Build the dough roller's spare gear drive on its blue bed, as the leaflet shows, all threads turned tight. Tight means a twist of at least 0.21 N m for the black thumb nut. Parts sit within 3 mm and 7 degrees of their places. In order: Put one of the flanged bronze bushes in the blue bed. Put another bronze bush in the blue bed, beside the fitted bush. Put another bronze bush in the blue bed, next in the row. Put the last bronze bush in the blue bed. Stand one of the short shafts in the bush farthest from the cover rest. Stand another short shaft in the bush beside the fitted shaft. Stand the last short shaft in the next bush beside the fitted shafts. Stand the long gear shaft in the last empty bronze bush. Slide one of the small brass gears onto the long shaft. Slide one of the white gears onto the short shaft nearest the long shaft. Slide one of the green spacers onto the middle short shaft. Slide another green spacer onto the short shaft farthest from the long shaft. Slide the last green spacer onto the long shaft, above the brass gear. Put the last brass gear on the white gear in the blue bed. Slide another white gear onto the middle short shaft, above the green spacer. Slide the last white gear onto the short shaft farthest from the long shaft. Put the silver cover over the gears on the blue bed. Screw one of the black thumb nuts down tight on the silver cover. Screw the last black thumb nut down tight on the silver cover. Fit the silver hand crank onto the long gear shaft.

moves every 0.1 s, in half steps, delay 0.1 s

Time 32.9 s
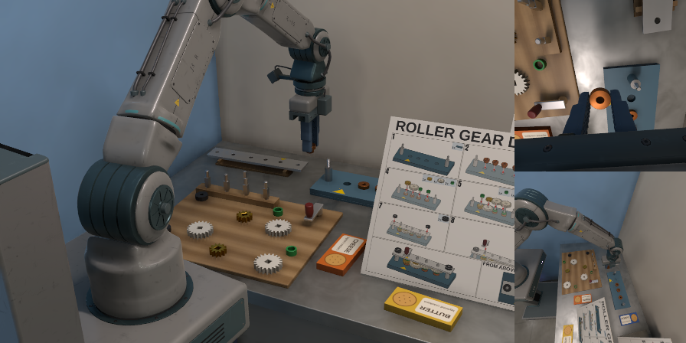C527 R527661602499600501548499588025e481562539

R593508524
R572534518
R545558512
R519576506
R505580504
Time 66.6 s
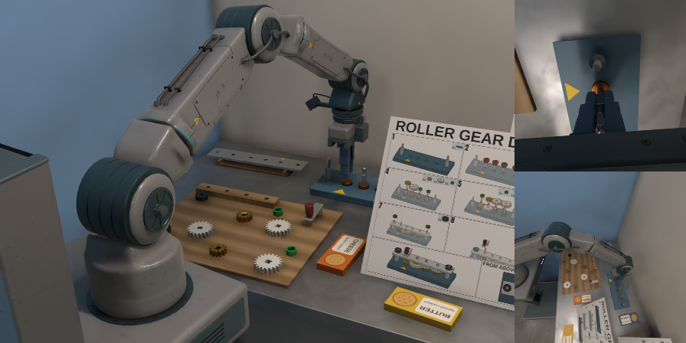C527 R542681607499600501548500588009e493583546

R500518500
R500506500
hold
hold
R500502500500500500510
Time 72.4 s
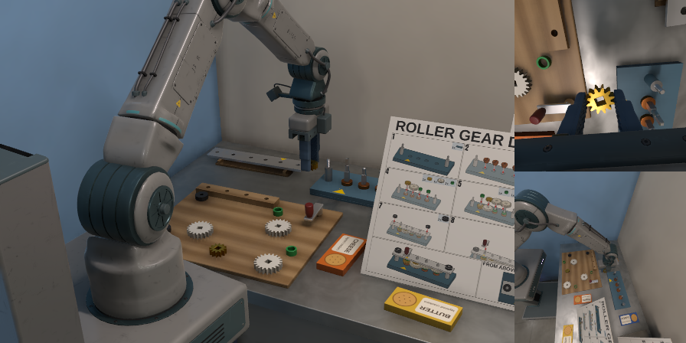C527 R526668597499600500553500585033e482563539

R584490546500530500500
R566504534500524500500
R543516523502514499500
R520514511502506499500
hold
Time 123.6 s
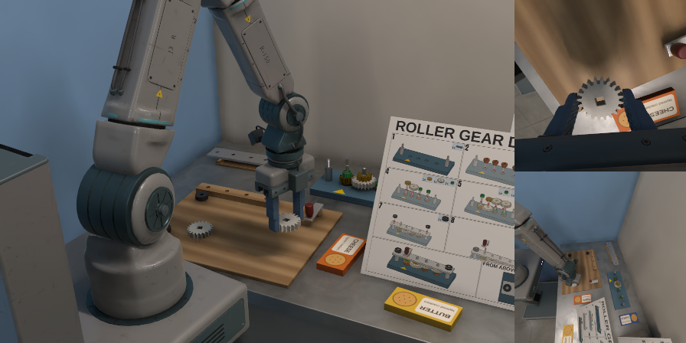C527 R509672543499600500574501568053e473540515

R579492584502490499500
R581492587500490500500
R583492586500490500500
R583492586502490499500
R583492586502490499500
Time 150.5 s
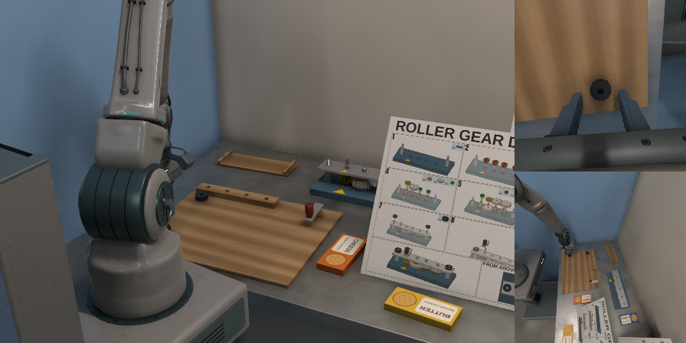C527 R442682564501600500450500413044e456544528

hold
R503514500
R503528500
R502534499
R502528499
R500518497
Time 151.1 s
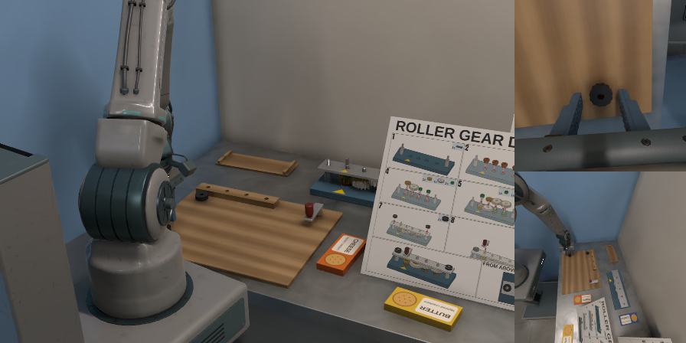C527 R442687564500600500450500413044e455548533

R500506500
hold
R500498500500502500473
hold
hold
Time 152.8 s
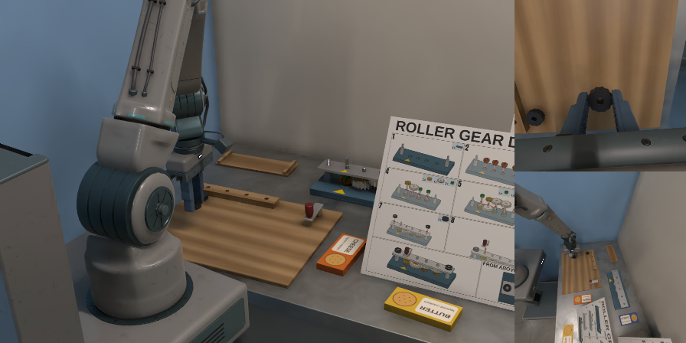C527 R464676567500600500460500408028e474543520

R610494517500482500500
R613492518502482499500
R612492516502482499500
R612492516502480499500
R612494516500480500500
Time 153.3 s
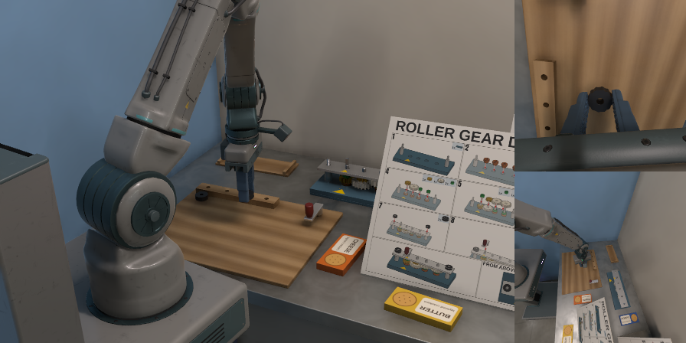C527 R491674571500600500476500403028e490548515

R612492516500482500500
R612492516500482500500
R610492517502482499500
R610492517502482499500
R612492516502482499500
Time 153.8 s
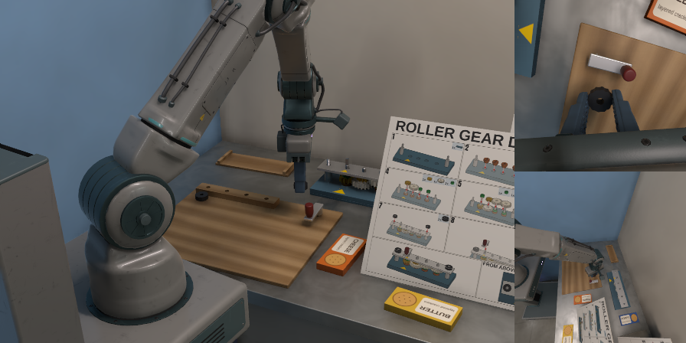C527 R520672576500600501492501400028e505556511

R612492516500482500500
R610492517500482500500
R610492517500482500500
R612492516500482497500
R610494517500482497500
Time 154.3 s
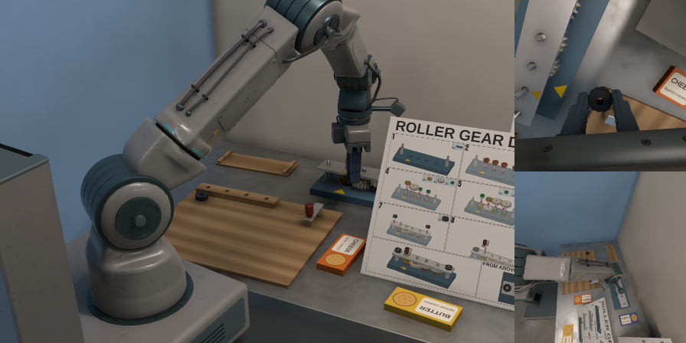C527 R548669580499600501508501400028e517569510

R608494517502482499500
R602496516500484500500
R598500514500484500500
R588506513500486497500
R564516511500490497500
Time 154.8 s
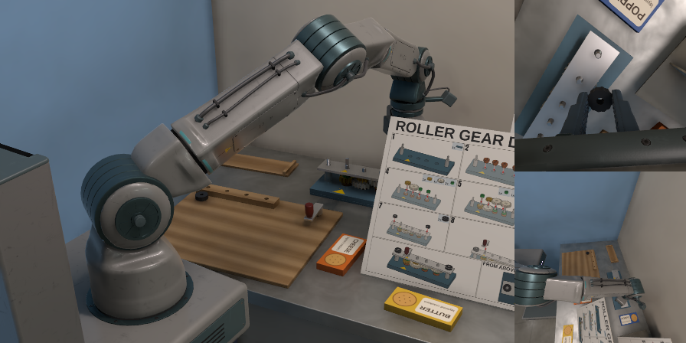C527 R574668584499600501523501403028e525588516

R539520507502494499500
R517516503
hold
R500500500499500498500
hold
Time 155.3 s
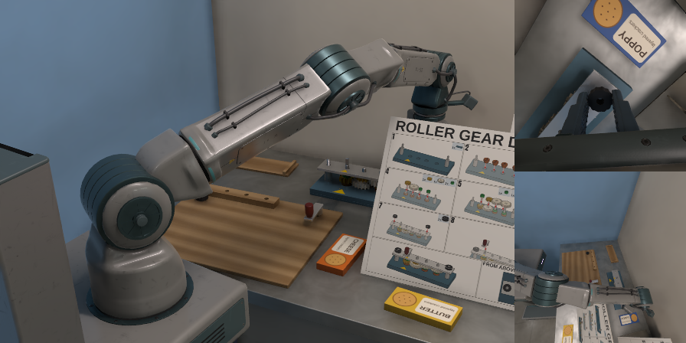C527 R582672585500600502527502404028e526595519

hold
R498500501
R498502501
R498506501500498500500
R500512500
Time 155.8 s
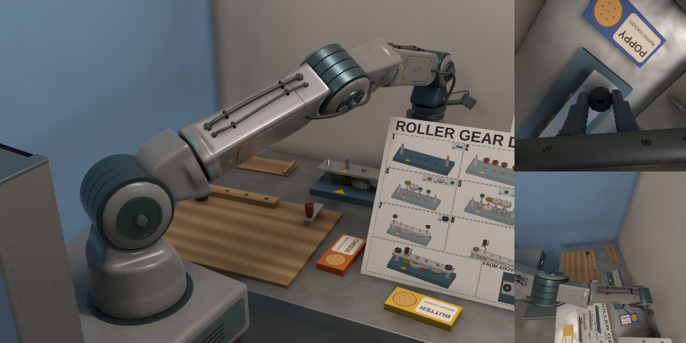C527 R581672585500600501527501404028e526595519

R500516500
R500518500
hold
R500504500
hold
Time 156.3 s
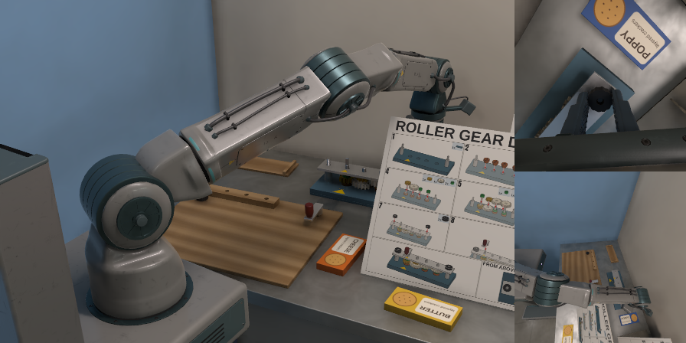C527 R581675585500600501528501404028e526597519

hold
R500502500500534500500
R500502500500570500500
R500502500500598500500
R500502500500608500500
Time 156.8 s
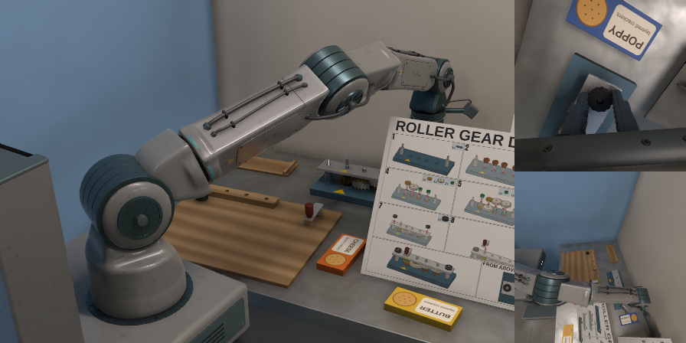C527 R581675585500600501488501401028e525596521

R500502500500616500500
R500502500500618500500
R500502500500618500500
R500502500500618500500
R500502497500618500500e495496503
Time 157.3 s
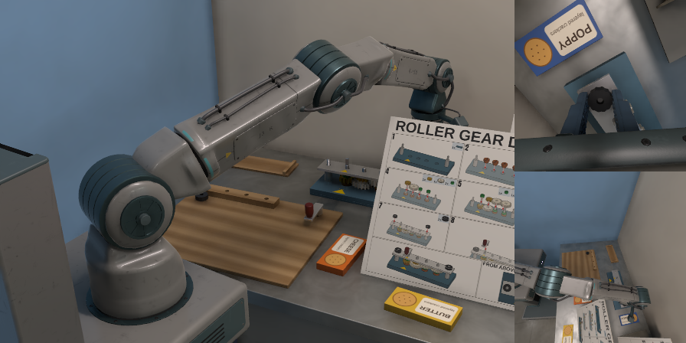C527 R581675585500600501409500458028e522594524

R500502500500618500500
R499502498502616499500
R499502498502616499500
R499502498500618500500
R499500498500618500500
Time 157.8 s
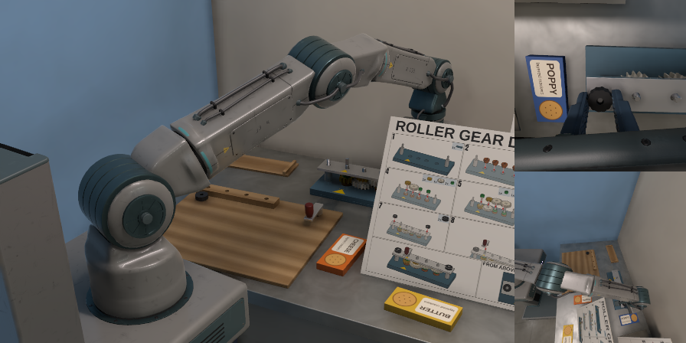C527 R582675585500600501417500556028e520593526

R497500500500618500500
R497500500501618502500
R497500500501618502500
R497500500500618500500
R497500500500618500500
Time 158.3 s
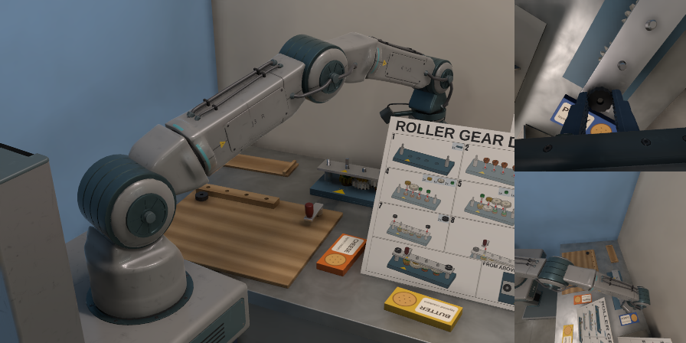C527 R582675585500600501506499600028e517593530

R497500500501618502500
R497500500502616499500
R497500500502616499500
R498500501500618500500
R498500501500618500500
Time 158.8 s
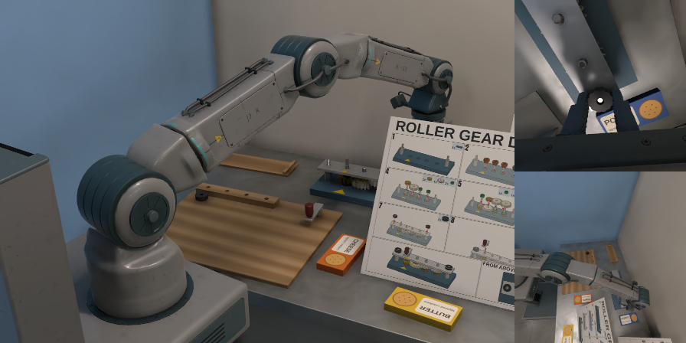C527 R582675585500600500588500547028e515593533

R498500501502610499500
R498500501502600499500
R498500501502576499500
R498500501500550500510
R498500501500524500500
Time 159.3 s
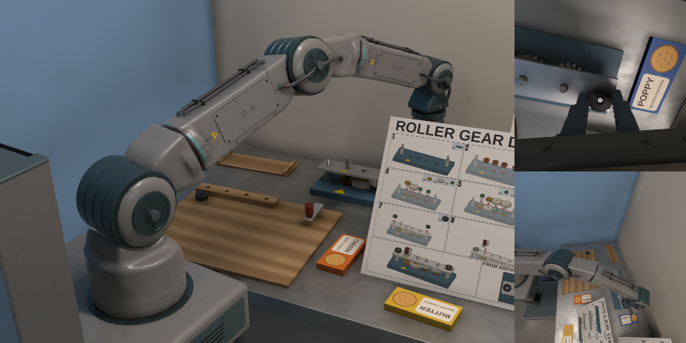C527 R581675585500600501596500473038e512594536

hold
R502498499
R502498499502492499500
R502498499500456500500
R500500497500414500500
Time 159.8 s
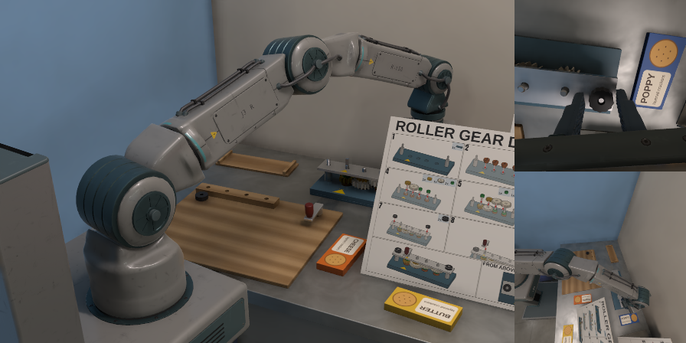C527 R581675585500600501598500480038e512593535

R502502499500390500500
R500500500500384500500
R500500500500384500500
R500500500500386500500
R500500500500386500500
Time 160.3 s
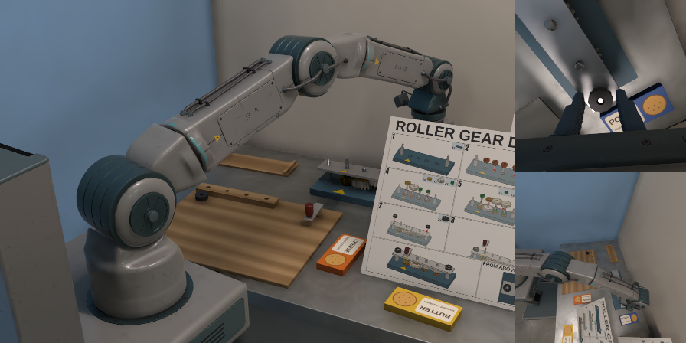C527 R581675585500600501571499571038e515592532

R500498500500386500500e514500482
R500500500500384500500
R500500500500384500500
R498500501499386498500
R498500501499386498500
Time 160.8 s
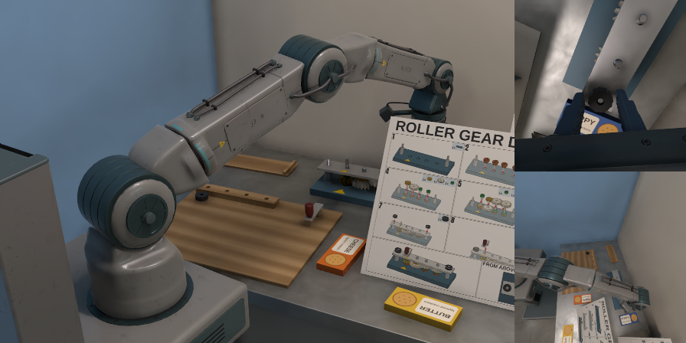C527 R581675585500600501478499597038e518592529

R500500500500386500500
R502500499500386500500
R502500499500386500500
R498500501500384500500
R500500500498384501500
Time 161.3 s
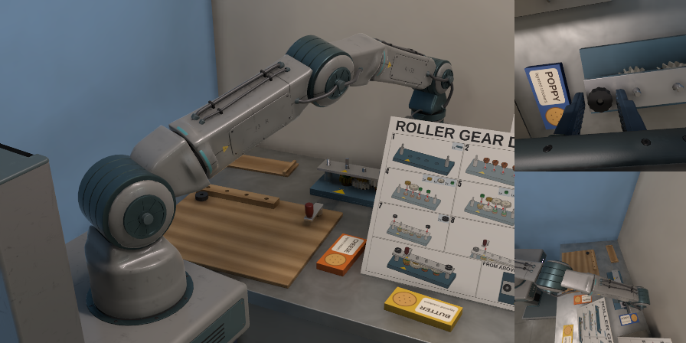C527 R581675585500600502406500533038e521593525

R500500500499386498500
R500500500499386498500
R500498500500386500500
R499500498500386500500
R500500500500386500500
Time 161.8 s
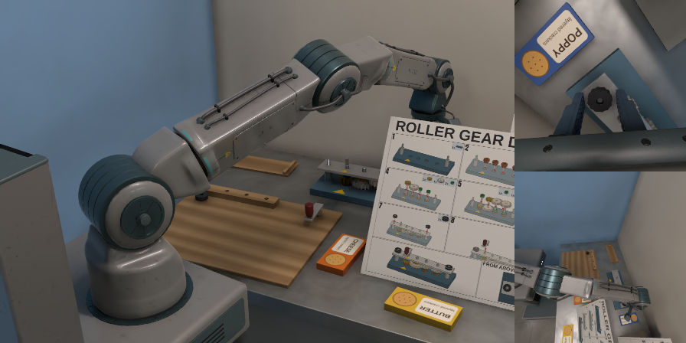C527 R581675585500600501421501439038e523594523

R500500500500384500500e513510484
R500500500500386500500
R500502500500392500500
R500500500500402500500
R498500501500426500500
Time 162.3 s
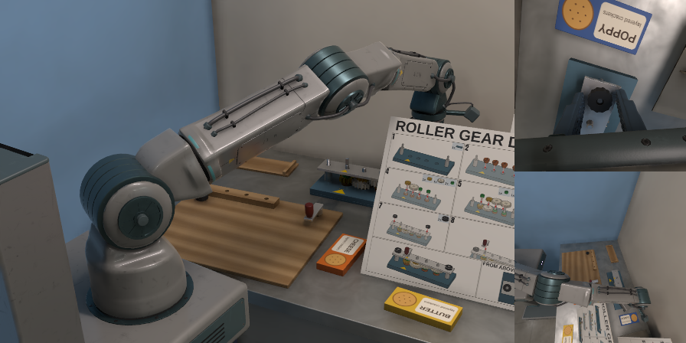C527 R581675585500600501505501400038e526597520

R500500500500452500500
R500500500500476500500
hold
hold
R499500498500502500479
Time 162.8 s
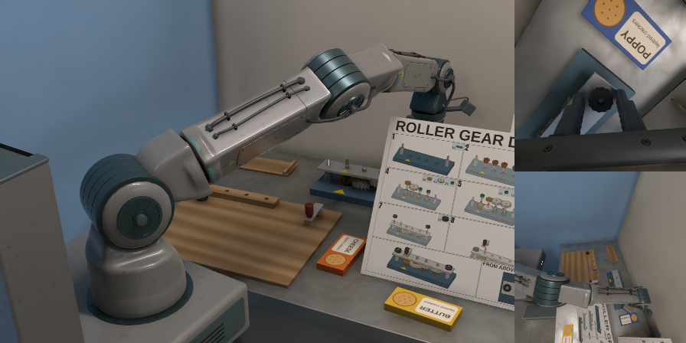C527 R581675585500600501527501404038e526597520

hold
hold
hold
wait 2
R500500500500544500500
R500500500500588500500
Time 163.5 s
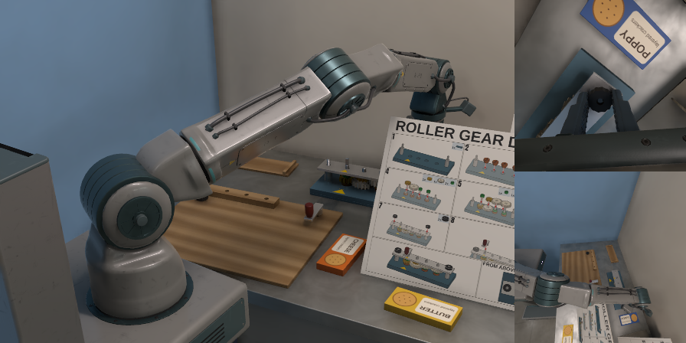C527 R581675585500600501517501402028e526597520

R500500500500614500500
R500500500500614500500
R500500500500614500500
R500498500500616500500
R500498500500616500500
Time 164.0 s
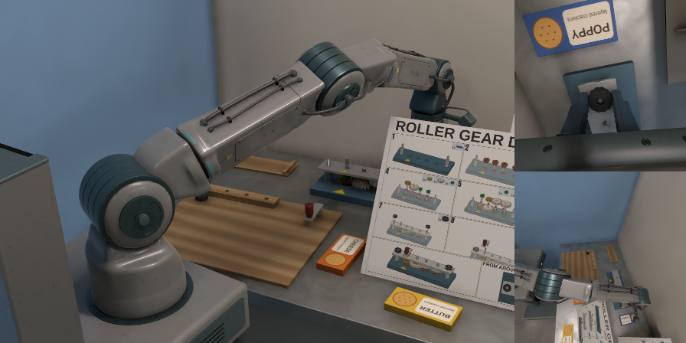C527 R581675585500600501427501432028e523595523

R500498500500614500500
R500498500500614500500
R499498498500616500500
R499498498500616500500e495496506
R499498498500614500500
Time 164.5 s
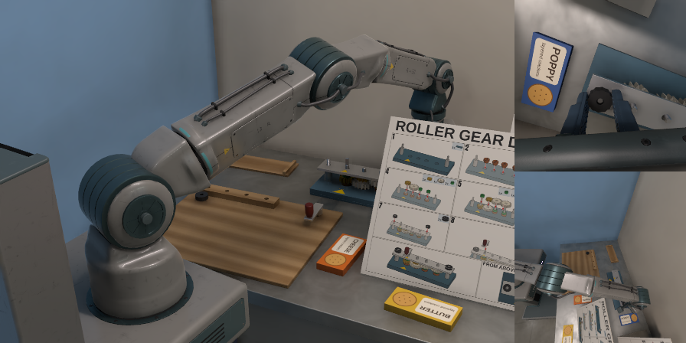C527 R582675585500600501403500526028e521593525

R499498498500614500500
R497498500500616500500
R497498500500616500500
R497498500500614500500
R497498500502614499500
